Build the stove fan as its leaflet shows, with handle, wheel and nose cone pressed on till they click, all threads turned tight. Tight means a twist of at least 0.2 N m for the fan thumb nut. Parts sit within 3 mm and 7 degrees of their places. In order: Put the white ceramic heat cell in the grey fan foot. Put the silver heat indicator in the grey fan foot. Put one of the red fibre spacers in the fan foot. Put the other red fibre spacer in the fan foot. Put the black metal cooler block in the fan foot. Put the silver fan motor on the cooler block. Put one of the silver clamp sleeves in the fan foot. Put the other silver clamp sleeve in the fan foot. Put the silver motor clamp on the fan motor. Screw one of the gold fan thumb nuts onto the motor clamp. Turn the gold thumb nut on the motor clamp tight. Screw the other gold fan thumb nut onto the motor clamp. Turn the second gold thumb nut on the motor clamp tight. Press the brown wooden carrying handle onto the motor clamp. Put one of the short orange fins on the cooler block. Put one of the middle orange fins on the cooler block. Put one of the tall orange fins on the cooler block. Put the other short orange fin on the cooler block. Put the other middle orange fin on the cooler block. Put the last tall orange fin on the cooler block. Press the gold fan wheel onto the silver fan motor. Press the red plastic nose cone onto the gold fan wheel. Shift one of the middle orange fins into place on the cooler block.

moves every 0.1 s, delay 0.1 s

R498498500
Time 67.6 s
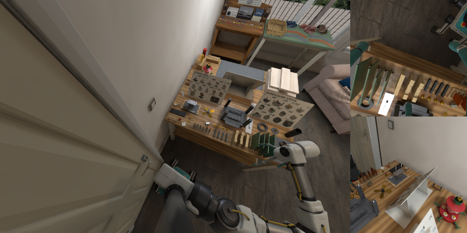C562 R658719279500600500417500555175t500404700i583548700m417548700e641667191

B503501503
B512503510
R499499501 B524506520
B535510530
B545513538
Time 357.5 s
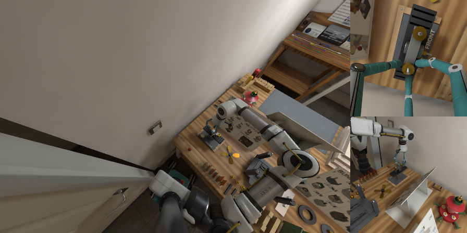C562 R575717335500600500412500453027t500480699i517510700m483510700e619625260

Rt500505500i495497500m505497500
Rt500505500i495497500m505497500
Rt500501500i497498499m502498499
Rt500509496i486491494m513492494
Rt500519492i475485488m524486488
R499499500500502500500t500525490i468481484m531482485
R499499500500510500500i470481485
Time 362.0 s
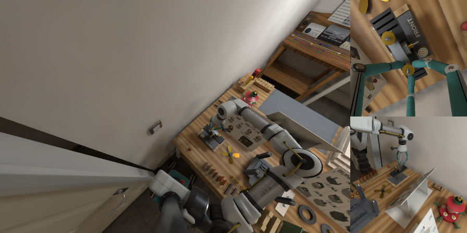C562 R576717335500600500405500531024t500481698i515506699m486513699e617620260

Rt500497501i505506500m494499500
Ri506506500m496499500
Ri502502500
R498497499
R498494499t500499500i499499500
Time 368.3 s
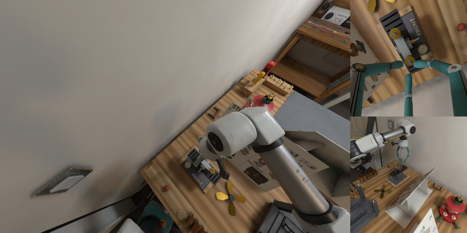C562 R533637273501600501402501520025t500481699i516509698m484509699e579585201

R502506526503446491500m498501501
R502510525503440489500e500512518
R501511523501438488500e500512517
R501511521500438487500e500511515
R501512519499438486500e502512513
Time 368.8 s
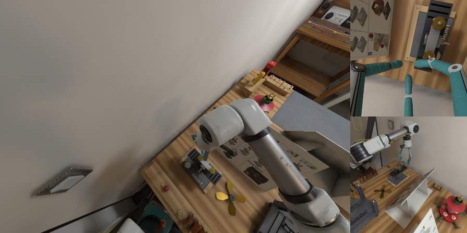C562 R535640284511599509417514445028t500480699i518510699m482510700e578590208

R501512519498438485500e502512512
R501512518497438483500e502511510
R501512517495438482500
R501512516494439480500
R501511516492440479500
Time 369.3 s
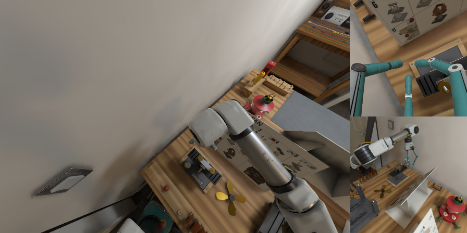C562 R537645292522596520503519402028t500480699i518510699m482510700e578593212

R500511515491440478500
R500512515490441477500e499506508
R500512515489441476500
R501512515487442475500
R501513515486443474500
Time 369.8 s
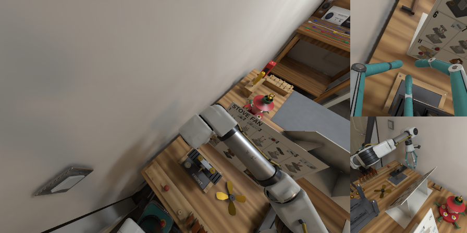C562 R539651300532590529578492438028t500480699i518510699m482510700e578596217

R501514516485444473500
R501513516484445471500
R501512516483446470500e495502507
R501513516481447469500e494501507
R502514517480448468500e494501507
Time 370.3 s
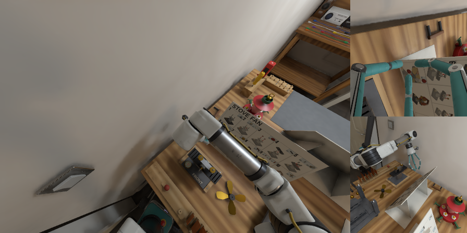C562 R541656307541584537589454507028t500480699i518510699m482510700e576597220

R502515518479449467500e493501508
R503516519478450466500
R503517520477451465500
R504518522477454465500
R505518523477457467500
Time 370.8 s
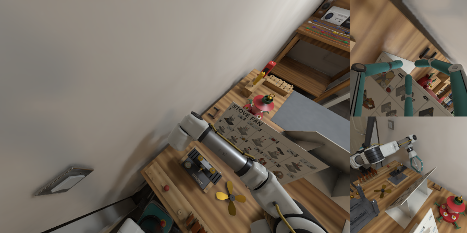C562 R543662315549575544530437572028t500480699i518510699m482510700e572596223

R507515521481467473500
R507512518487476481500
R505507511493487489500
R502503506
R500500501499498498500
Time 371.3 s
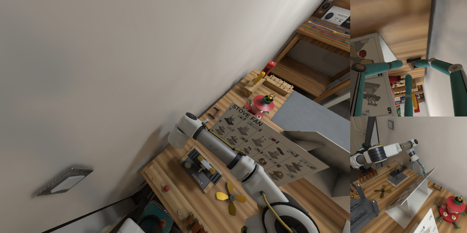C562 R546667322553569549482453586028t500480699i518510699m482510700e569597226

R499499500
hold
hold
R505501507505502502500
R512503515509504504500
R519505523514506506500
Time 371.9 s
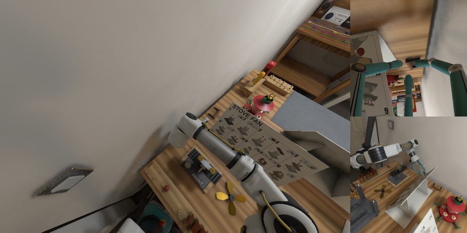C562 R548667324553568550482451585028t500480699i518510699m482510700e571598226

R522504528516507506500
R523501530516506505500
R523497530514505503500
R523494529511504501500
R525492529508504499500
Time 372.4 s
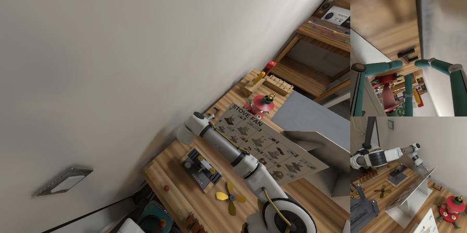C562 R557668336554561559493434575028t500480699i518510699m482510700e574603227

R526492528504503497500
R527494527500502496500
R528501525494500495500
R528508522489498495500
R525518518485496495500
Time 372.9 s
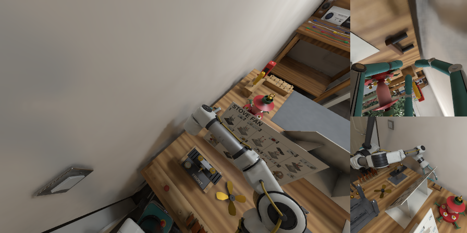C562 R569666347558558557492434575028t500480699i518510699m482510700e572607231

R522524514483495495500
R517525509483495496500
R511522505486495497500
R505514502
R502506500496498499500
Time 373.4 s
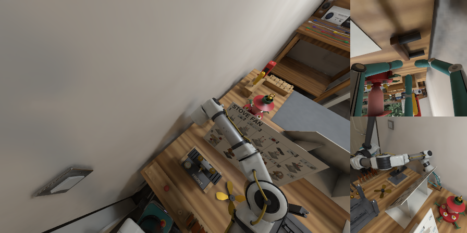C562 R577676351558567547484453587028t500480699i518510699m482510700e570613236

hold
hold
hold
R500502500498499500500
R501506500496499500500
R502509500494498499500
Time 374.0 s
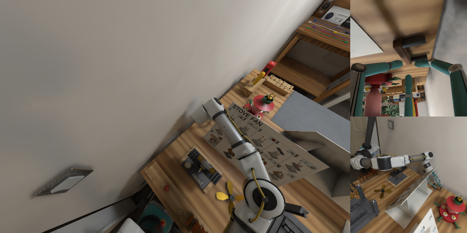C562 R578678351558568546482456588028t500480699i518510699m482510700e570614236

R502510500493498499500
R502510500493498499500
R503510500494498499500
R502508500
R501503500498499500500
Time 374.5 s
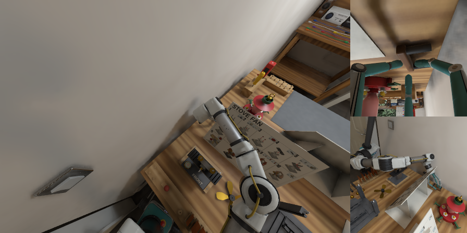C562 R579683351557571541479464591028t500480699i518510699m482510700e568617238

hold
Rt500502500i498499500m503499500
R499499499t500505500i494496500m504498500
Ri492496500m504497500
Rt500505500i496498500m504497500
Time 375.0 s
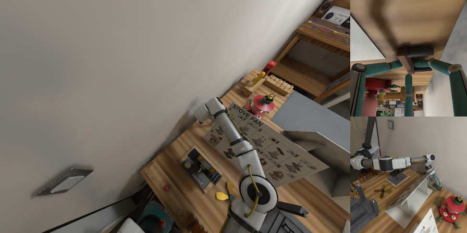C562 R579684351557572540479465591021t500483699i515508699m485509700e569617238

Rt500501500i500500501m501500500
Rt500505498i495496497m506497497
Rt500509496i487491494m512493495
Rt500513495i483488492m515491493
Rm512493495
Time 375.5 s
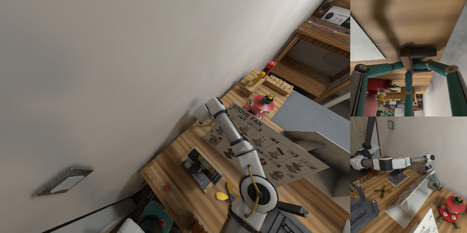C562 R580684351557572540479465591013t500486698i511508699m491505697e569617238

Rt500507498i490492496m507497498
Ri490491496m505497499
hold
Rm505498499
hold
hold
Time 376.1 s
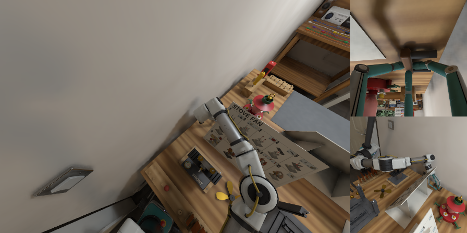C562 R580683351557572541479465591012t500486698i511508699m492505697e569617238

R495497498501500500500i491490496
R492495497503500501500
R488493496504500502500
R486492495506501502500
R484492494506501502500i491489495m504499499
R484492494507501503500
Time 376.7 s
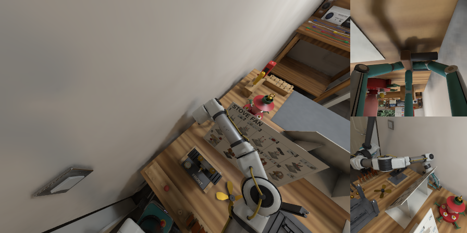C562 R576682350556570544480460589011t500486698i512507699m493504697e570615236

R488493495
hold
hold
Rt500509498i490488495
hold
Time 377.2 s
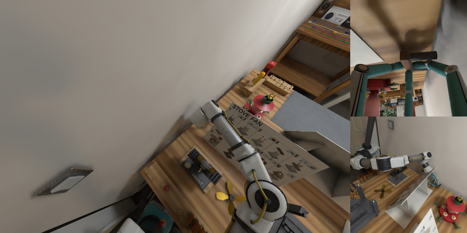C562 R573680349554569547482455587011t500486699i512507699m493504697e571614235

Rt500509497
R494497497502500501500t500510496i489487494
R485495491505501502500m504498499
R476494484507503504500i488487494
R469495478508504505500t500511497
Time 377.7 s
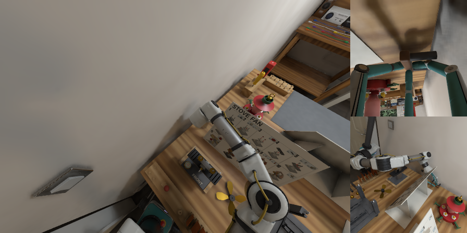C562 R570679348554569549483452586011t500486698i512506699m493504697e572612233

R467497474506504506500i487486493m505498498e502490493
R466499470504503505500m504498498
R466499468500500503500
R466500467497497500500
R469499467494493497500
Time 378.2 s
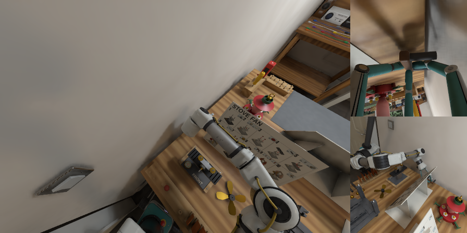C562 R556679336551569552488446583011t500486699i512506699m494504697e573607230

R470500466491489494500
R473502465489488492500t501512496m503499499
R476506465488488491500
R481508469489491492500
R487509475491494494500
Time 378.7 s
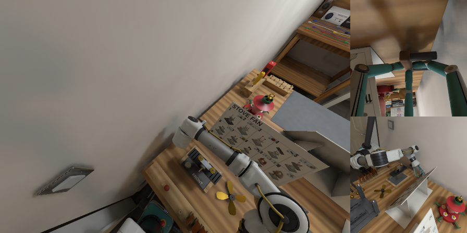C562 R546681323550571550472458586011t500486699i512506699m494504697e572603229

R492506483494497496500t500506498i493492497m501499500
Rt500499500i500500501m500499500
R497501496i501500500m499501500
Rt500499500i501501500m498501500
Rt500498500i501501499m497502500
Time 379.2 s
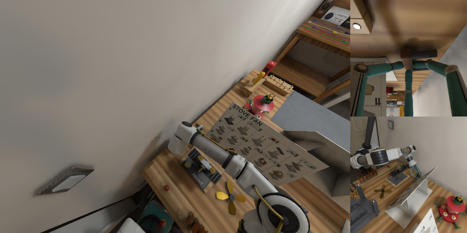C562 R543683318551572548467465588014t500484699i514508700m493505697e571602229

Rt500497500i502501499m497502500
Rt500497500i503501499m497502500
Ri503501500m495503501
Ri502501501m494503502
Ri501501501m495503502
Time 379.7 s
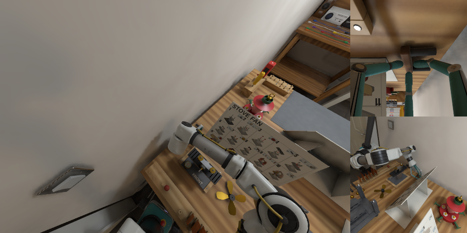C562 R543683318551572548467466588023t500480699i517509699m487508698e571602229

Rt500499500m496502501
hold
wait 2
R497496497
R495492496
R493488494
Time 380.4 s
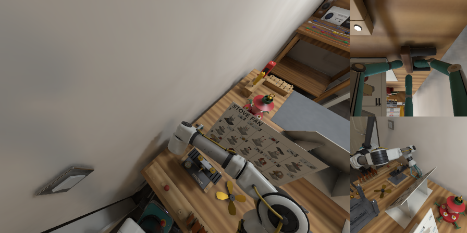C562 R543683317551572548467466588028t500479699i517510699m482511699e571602229

R493485494
R493483495i501501500
R494483496
R495488497
R497493498
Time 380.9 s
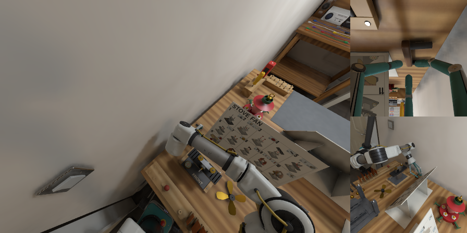C562 R541677315551572548467465588029t500479699i518511700m482511699e570599227

hold
hold
hold
hold
R501496496502506505500t500496500i503502500m496502500
R503493493505514512500
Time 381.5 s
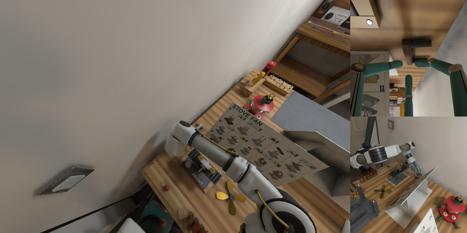C562 R541676315551572547468465588030t500479699i519511700m482511699e570599227

R506490490510526521500i502501500
R508489489513536527500
R509488489514544531500e517509491
R510488490514549533500
R509488491513551531500
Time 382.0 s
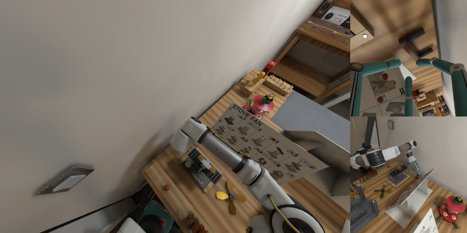C562 R544673311543582537528449581036t500475699i521512700m479513699e577602223

R509491492512550529500
R508494496509544524500
R505495499507539520500
R502498503506539518500
R498501508505543518500
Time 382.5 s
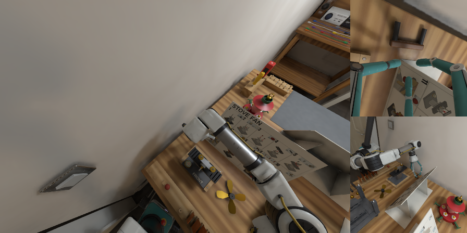C562 R547672309532592525584461537036t500475699i521512700m479513699e581606223

R495504511505550519500e491509516
R494505514504555519500
R494506515503558518500
R493506515501557516500
R492508514500549513500
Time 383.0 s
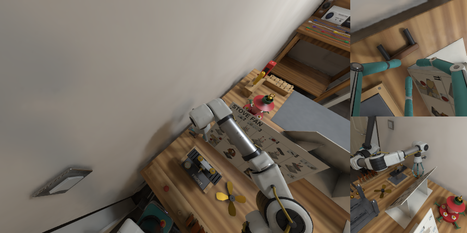C562 R543673311519598509592485464036t500475699i521512700m479513699e575608228

R493508512500538509500
R495506508500523505500
hold
R498500501500504501500
hold
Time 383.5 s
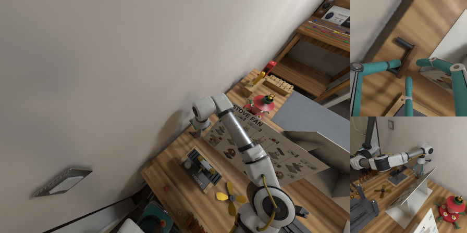C562 R541676314513599503575492434036t500475699i521512700m479513699e572611233

hold
hold
R500506499
R501513499
R501518499
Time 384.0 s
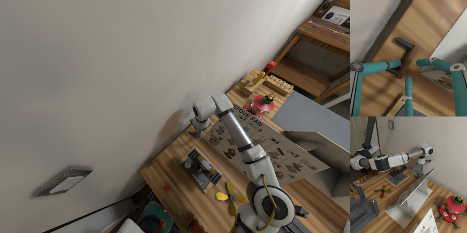C562 R541678314513599503575492434036t500475699i521512700m479513699e573612233

R501517500
R501514500
R501511500
R500507500
hold
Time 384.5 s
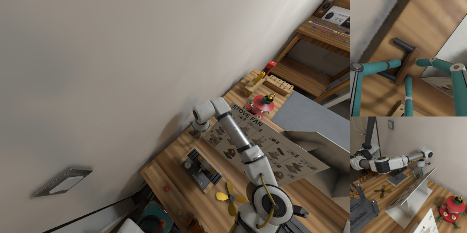C562 R542684314513599503575492434036t500475699i521512700m479513699e574615233

hold
Rt500501500i497499500m502499500
Rt500504500i496497500m504498500
Ri496497500
Rt500504500i496497500m504498500
Rt500504500i495498500m503498500
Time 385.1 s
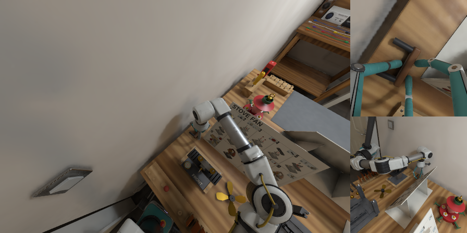C562 R542684314513599503575492434028t500479699i517509700m482511699e574615233

Ri495498500m503498501
Rt500504501i495498500m503498501
Rt500498500i495497499m504497500
Rt500498500i495496499m505497499
Rm501499499
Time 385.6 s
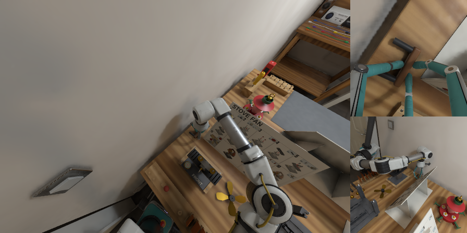C562 R542684314513599503575492434019t500481700i511508700m487508700e574615233

Rt500507499i497497499m505497498
Rt500515496i490493496m513492495
Rt500521493i481488491m521487491
Rt500521492i480485489m520486490
Rt500522492i484484491m514485492
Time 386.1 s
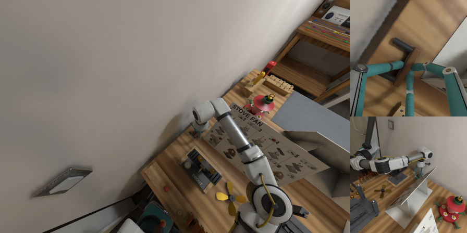C562 R542684314513599503575492434009t500483699i505507698m495507697e574615233

Rt500520493
Ri485484492m513484493
hold
Ri486483491m513483492
hold
Ri487482492m512482492
R499496499
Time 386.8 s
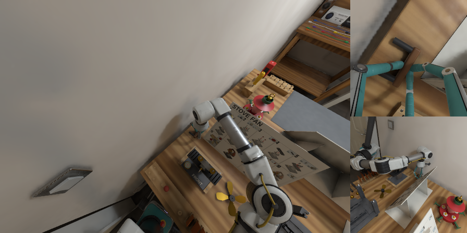C562 R542684314513599503575492434008t500483699i504506698m495505697e574615233

R499489500
R500479500502498498500i488483492m511483492
R503470500504494496500
R507462500506488491500i490483493m511483493
R511454500509481485500
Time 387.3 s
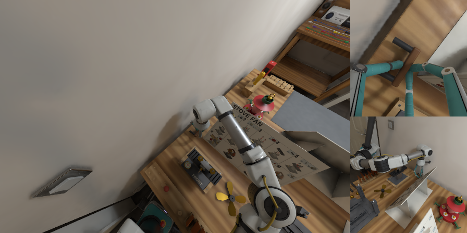C562 R544676315516598507578491439008t500481699i504505697m495504697e574611231

R513450500511476479500e499464479
R514449499511472474500i491483493m509483493
R514452499510471471500
R514456500509472469500
R514459500508473468500t500522493i492484494m508483494
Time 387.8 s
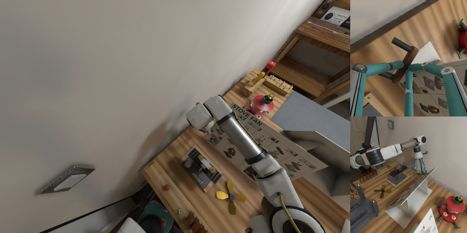C562 R553657318542585532589468468007t500482699i504504698m495504697e574597222

R514458500506475466500
R514457500505476464500e499479478
R515456500504479463500i493483494m507482494e501485481
R516455501503481464500e504491484
R516453501502485466500e507496487
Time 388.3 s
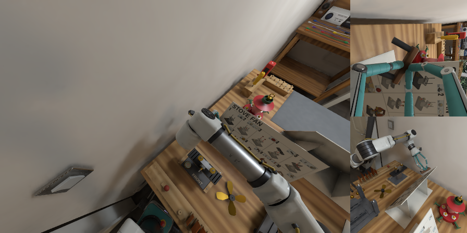C562 R560637318563555555569428493007t500482699i504504698m495504698e573587212

R513456501501489473500e508499490
R509464501500493481500e509505496
R505476501500496489500e508507499
R502486500e506507501
hold
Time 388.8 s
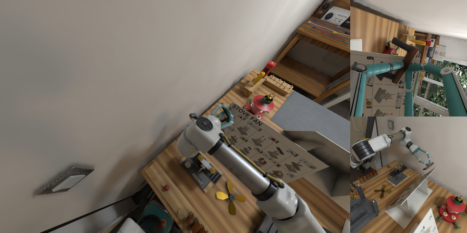C562 R565623320569537563549413499007t500482699i504504698m495503698e576588210

hold
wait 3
R499500500
Re501501501
R499500500e500499501
Re499497501
